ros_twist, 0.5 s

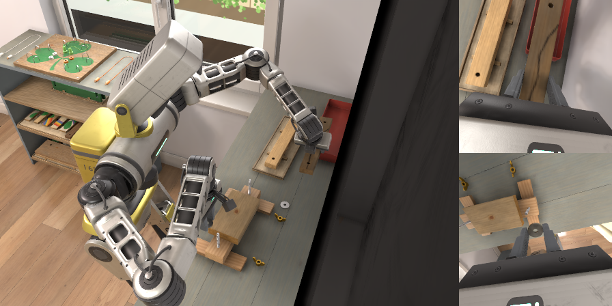R 280 -113 191, 3 2 -100, -15 -99 -3, 29. L 519 330 127, 11 52 -85, 99 -10 7, 45. Base. Camera 532 -759 1115, -20 69 -69, 96 28 0

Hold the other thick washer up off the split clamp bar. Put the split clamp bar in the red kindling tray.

right_twist: {linear: {x: 0.000, y: 0.000, z: 0.000}, angular: {x: 0.00, y: 0.00, z: 0.00}}
right_gripper: {position: 0.000}
left_twist: {linear: {x: 0.040, y: 0.060, z: -0.032}, angular: {x: 0.00, y: 0.00, z: 0.00}}
left_gripper: {position: 0.034}
cmd_vel: {linear: {x: 0.000, y: 0.000}, angular: {z: 0.000}}
